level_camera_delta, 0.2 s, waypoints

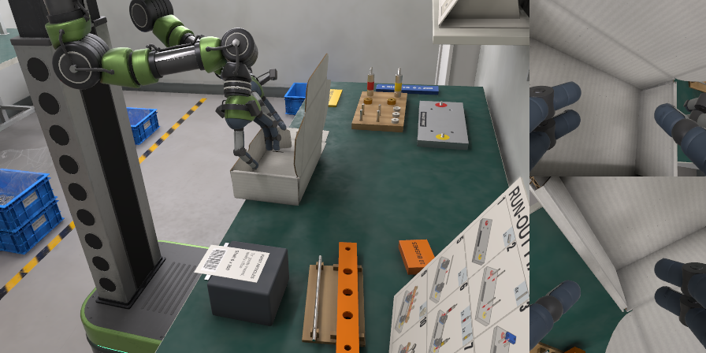R -38 496 941, 34 94 -1, 58 -20 79, 55, tips 0 -37 145, 12 35 147, -12 35 147. L -7 491 1085, 52 60 -61, -20 -62 -76, 55, tips 0 36 146, 12 -35 147, -12 -35 147. Base. Camera 1417, -3 51 86, 100 7 0

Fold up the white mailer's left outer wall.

R528488526532561478501t500500500i500500500m500500500 L443514614526486482499t500500500i500501499m500501499 B499500500
